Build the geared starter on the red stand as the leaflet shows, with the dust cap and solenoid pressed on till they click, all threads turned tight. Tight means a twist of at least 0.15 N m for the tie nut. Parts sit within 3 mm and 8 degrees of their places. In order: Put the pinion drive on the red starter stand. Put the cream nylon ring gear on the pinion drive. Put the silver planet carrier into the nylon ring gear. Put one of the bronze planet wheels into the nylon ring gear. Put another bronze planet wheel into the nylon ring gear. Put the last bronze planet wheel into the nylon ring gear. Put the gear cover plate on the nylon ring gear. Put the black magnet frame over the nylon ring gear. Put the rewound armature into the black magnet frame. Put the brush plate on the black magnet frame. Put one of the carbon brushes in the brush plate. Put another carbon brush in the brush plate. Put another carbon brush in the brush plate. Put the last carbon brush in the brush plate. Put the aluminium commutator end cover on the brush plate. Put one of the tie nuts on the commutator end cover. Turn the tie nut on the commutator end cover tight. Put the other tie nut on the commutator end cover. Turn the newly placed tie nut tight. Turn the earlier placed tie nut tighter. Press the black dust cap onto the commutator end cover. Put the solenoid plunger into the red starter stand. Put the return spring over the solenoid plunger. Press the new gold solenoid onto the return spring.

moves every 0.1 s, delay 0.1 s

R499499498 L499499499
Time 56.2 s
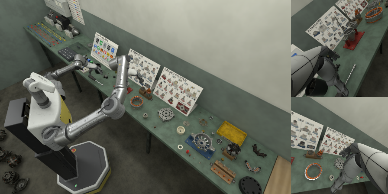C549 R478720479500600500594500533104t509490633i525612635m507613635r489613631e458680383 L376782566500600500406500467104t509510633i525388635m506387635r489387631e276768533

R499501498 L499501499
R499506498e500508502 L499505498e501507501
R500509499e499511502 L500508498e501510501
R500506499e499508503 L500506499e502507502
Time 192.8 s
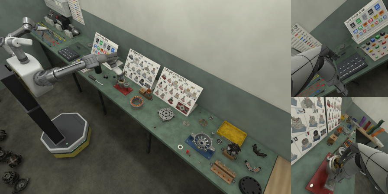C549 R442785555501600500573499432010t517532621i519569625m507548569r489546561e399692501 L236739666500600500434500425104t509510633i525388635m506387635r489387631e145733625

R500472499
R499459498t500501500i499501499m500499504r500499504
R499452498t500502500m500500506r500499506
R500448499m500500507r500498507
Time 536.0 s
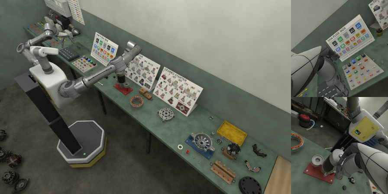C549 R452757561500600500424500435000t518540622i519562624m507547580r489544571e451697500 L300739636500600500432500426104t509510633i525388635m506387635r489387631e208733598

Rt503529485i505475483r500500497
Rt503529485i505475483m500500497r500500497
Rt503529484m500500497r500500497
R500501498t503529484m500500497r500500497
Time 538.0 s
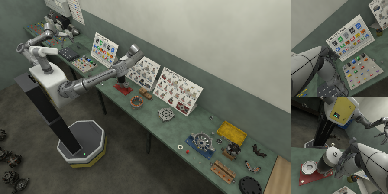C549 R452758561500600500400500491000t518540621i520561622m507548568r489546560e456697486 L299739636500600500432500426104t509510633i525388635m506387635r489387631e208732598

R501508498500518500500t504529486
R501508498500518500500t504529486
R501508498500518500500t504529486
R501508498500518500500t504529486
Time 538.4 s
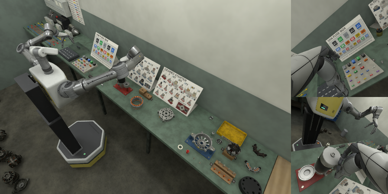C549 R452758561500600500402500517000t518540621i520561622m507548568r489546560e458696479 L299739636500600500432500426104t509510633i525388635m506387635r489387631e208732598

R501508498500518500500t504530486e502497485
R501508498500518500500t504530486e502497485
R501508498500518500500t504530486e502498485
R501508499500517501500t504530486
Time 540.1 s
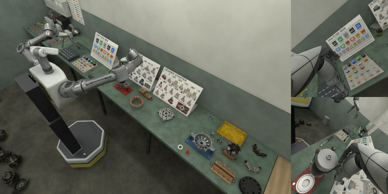C549 R452757561500600500417500556007t517534622i519567623m507547571r489545562e459692467 L300739636500600500432500426104t509510633i525388635m506387635r489387631e208733598

Ri499501501m499500506r500499506
Rm499501504r500500504
Rr500501503
R500499499500499500500m500501502
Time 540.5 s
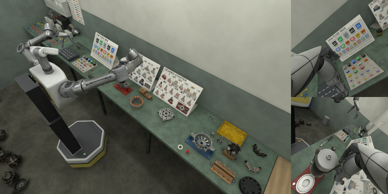C549 R452757561500600500417500556007t517534622i518568624m507546578r489543569e459692467 L300739636500600500432500426104t509510633i525388635m506387635r489387631e208733598

R500498499500492500500r500500501
R499497499500483500500
R500498500500471500500
R500499500500464500500
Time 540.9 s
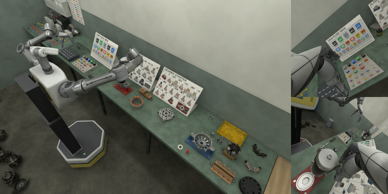C549 R452757561500600500411500545008t517534622i518568624m507547580r489543571e459693471 L300739636500600500432500426104t509510633i525388635m506387635r489387631e208733598

R499500500500475500500
hold
hold
hold
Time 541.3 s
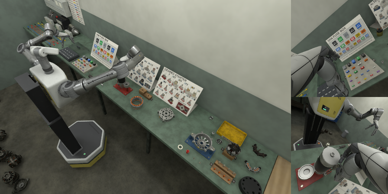C549 R452757562500600501401500511008t517534622i518568624m507547580r489543571e458696480 L300739637500600500432500426104t509510633i525388635m506387635r489387631e208733598

R500499498
hold
R500500499
R500501498
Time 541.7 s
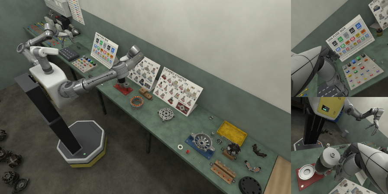C549 R452757561500600500401500511008t517534622i518568624m507547580r489543571e458696481 L300739636500600500432500426104t509510633i525388635m506387635r489387631e208733598

R500502498t500502501i500496500
Rt501504501i501495500
Rt501504500i501495500
Rt501506500i501495500
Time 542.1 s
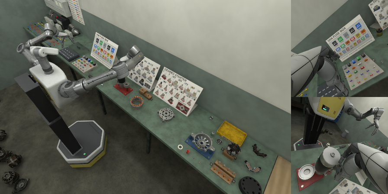C549 R452757561500600500401500511003t517536623i519565624m507547580r489543571e458696481 L300739636500600500432500426104t509510633i525388635m506387635r489387631e208733598

Rt501506500i500495500
Rt500501500i500499500
Rt500507497i501492496m500500499r500500499
Rt502518492i504482489m500500497r500500497
Rt503527486i506473482m500500496
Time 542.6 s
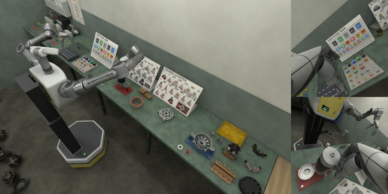C549 R452757561500600500401500511000t518540622i519563624m507547579r489543571e458696481 L300739636500600500432500426104t509510633i525388635m506387635r489387631e208733598

Rt503527485i506475482m500500497r500500497
R500499498500499500500t503528485i506473482m500500497r500500497
Rt503528485i506475483m500500497r500500497
R500502498t503528485m500500497r500500497
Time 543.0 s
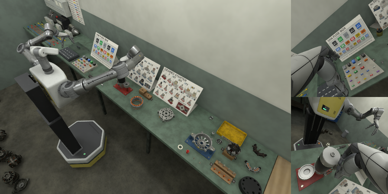C549 R452757561500600500401500511000t518540622i519560623m507547575r489543567e458696481 L300739636500600500432500426104t509510633i525388635m506387635r489387631e208733598

R500507497t503528485m500500497r500501497
R500509497t503528485m500500497r500501497
Rt503529486m500500497r500501497
R501508497499504500500t503529486m500500497r500501498
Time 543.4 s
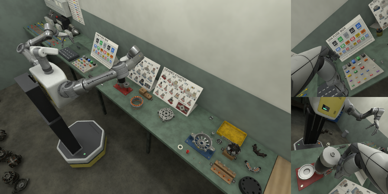C549 R452757561500600501401500511000t518540621i519560622m507547571r489544563e458696481 L299739636500600500432500426104t509510633i525388635m506387635r489387631e208733598

R501508497499511500500t503529486m500501498
R501508497500516500500t503529486m500501498r500502499e503498487
R501508497500517501500t503529486
R501508497500517501500t503529486
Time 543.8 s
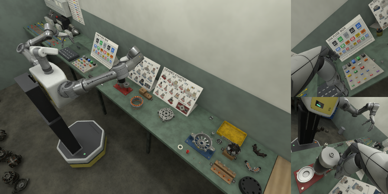C549 R452758561500600500404500528000t518540621i519560622m507548568r489546561e459695476 L299739636500600500432500426104t509510633i525388635m506387635r489387631e208732598

R501508497500518500500t503529486
R501508497500518500500t503529486
R501508497500518500500t503529486
R500508497500518500500t503529486
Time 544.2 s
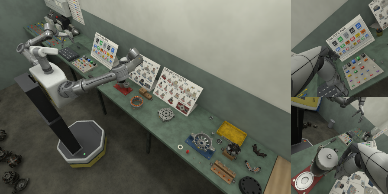C549 R452758562500600500412500548000t518539621i519560622m507548567r489547560e459693471 L299739636500600500432500426104t509510633i525388635m506387635r489387631e208732598

R500508496500518500500t503529486
R500508496500518500500t503530486
R499508496500518500500t503529486
R499505496500514500500t503529486
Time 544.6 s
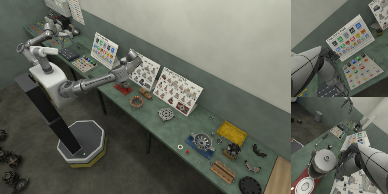C549 R453758562500600500428500570000t518539621i519560622m507548567r489547560e459691464 L300739636500600500432500426104t509510633i525388635m506387635r489387631e208733598

R498501496t503529486
R498498496t502515494i503487493
Rt500499500i500499500
Ri499500499
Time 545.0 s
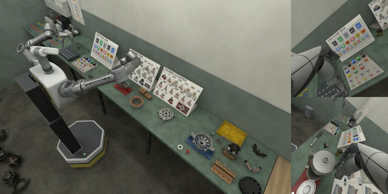C549 R453757562500600499437501578000t518540622i521560623m507548567r489547560e458689461 L300739636500600500432500426104t509510633i525388635m506387635r489387631e208733597

R498500495501500500500t500499499
Rt500499499i499500499
Rt500498500i499500500
Rt500497501i499502500
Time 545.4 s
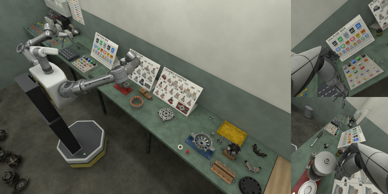C549 R452757561500600500437500578001t518538621i520562622m507548567r489547560e458689460 L299739636500600500432500426104t509510633i525388635m506387635r489387631e208733597

Rt500498500i499503499
Rt500499500
Ri500501500
Rt500499500i500502501m500499504r500498503
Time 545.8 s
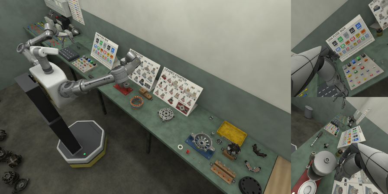C549 R452757561500600500437500578005t517536621i519565621m507548567r489547560e458689461 L300739636500600500432500426104t509510633i525388635m506387635r489387631e208733598

Rt500498501i500502502m500498507r500497507
Ri499502502m500498508r500497507
Ri499502501m500500507r500499506
Rt500499500m500501505r500500504
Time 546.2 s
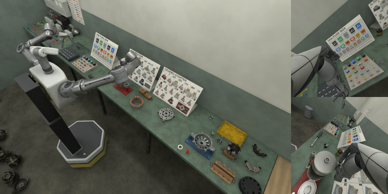C549 R452757561500600500437500578006t517534622i519567623m507546574r489544567e458689460 L300739636500600500432500426104t509510633i525388635m506387635r489387631e208733598

R500498499500489500500t500499500m500500502r500500503
R499495499500468500500m500500502e501510529
R500493500500453500500e499512544
R500492501500449500500e495511552
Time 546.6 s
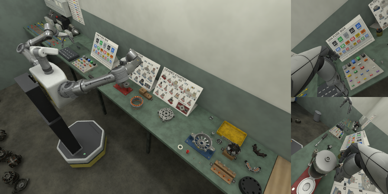C549 R452756561500600500421500562008t517533622i518568624m507546579r489543571e459691465 L300738636500600500432500426104t509510633i525388635m506387635r489387631e208733598

R498492499499448500500
R497492498499448500500
R496493495499448499500
R493496492499448499500
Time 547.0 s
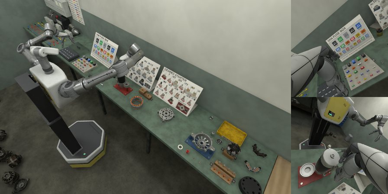C549 R452753561499600501401500489008t517533622i518569624m507546580r489543571e456695486 L300739636500600500432500426104t509510633i525388635m506387635r489387631e208733598

R490498490499448499500
R488499487499448499500e482481523
R487498485499448499500e480469515
R486497482499448498500e480466508
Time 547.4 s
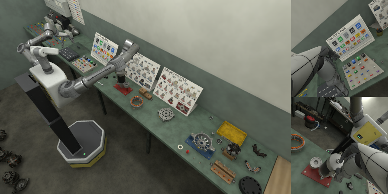C549 R448752557499600502438501422008t517533622i518569624m507546580r489543571e450691497 L300739636500600500432500426104t509510633i525388635m506387635r489387631e208733598

R485498481499448498500e482467501
R485498481499448499500e483467495
R486498482499449500500e488471490
R487498483499449500500e493478485
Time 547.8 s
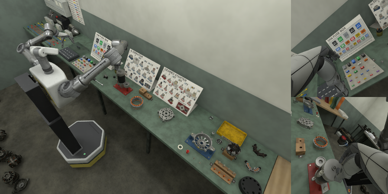C549 R441752550500600501522501402008t517533622i518569624m507546580r489543571e442673494 L299739636500600500432500426104t509510633i525388635m506387635r489387631e208732598

R489498485500448499500e497482480
R491498488500449499500e501486475
R494500491500449500500e504490472
R497504494500449500500e510499468
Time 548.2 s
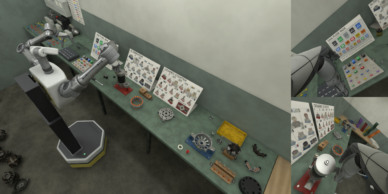C549 R437752545500600500579500439008t517533622i518569624m507546580r489543571e441667486 L300739636500600500432500426104t509510633i525388635m506387635r489387631e208732598

R499506496500449500500e515506464
R500507498500450500500e516510459
R501507498501449500500e516513453
R500507498501449501500e516517448
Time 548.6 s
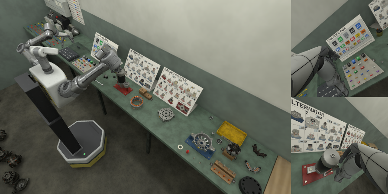C549 R436755544500600499597500522008t517533622i518569624m507546580r489543571e448670465 L300739636500600500432500426104t509510633i525388635m506387635r489387631e208732598

R500504498501461501500e511515459
R501502498501482500500
hold
hold
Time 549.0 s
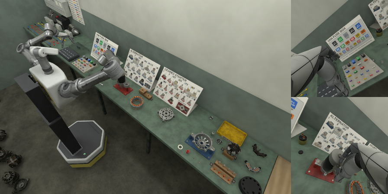C549 R436756543501600499577500564008t517533622i518569624m507546580r489543571e451673454 L300738636500600500432500426104t509510633i525388635m506387635r489387631e208733598

R500500499501501501500
hold
hold
R500499498
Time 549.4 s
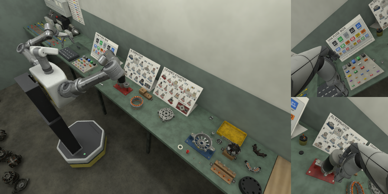C549 R436757544500600500577500563008t517533622i518569624m507546580r489543571e451673454 L300739636500600500432500426104t509510633i525388635m506387635r489387631e208733598

hold
R500500499
R500501498t500501500i500498500
Rt501504500i501495500
hold
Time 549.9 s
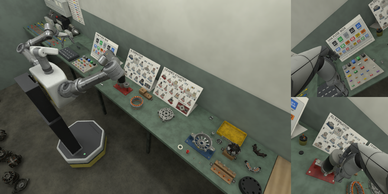C549 R436757543500600500578500563007t517534622i518568624m507546580r489543571e451673454 L300739636500600500432500426104t509510633i525388635m506387635r489387631e208733598

R500500498t501504500i501495500
Rt500504500i500495500
Rt501504500i499500500
Rt501504500
